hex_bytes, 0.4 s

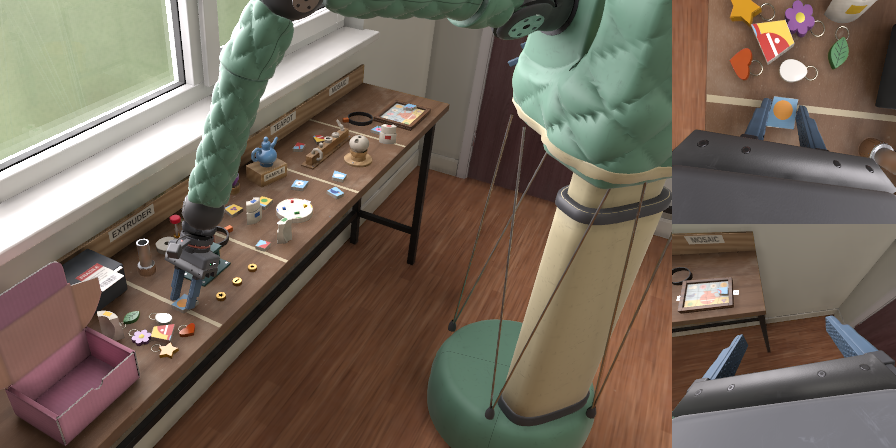R 666 694 2070, -59 59 55, 52 -25 82, 110. L -294 904 994, -23 92 -33, -83 0 56, 36. Base. Camera 927, 2 57 82, 100 -4 0

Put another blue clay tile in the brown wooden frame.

80080080080080080000080F8027B1800800800B6E800800800
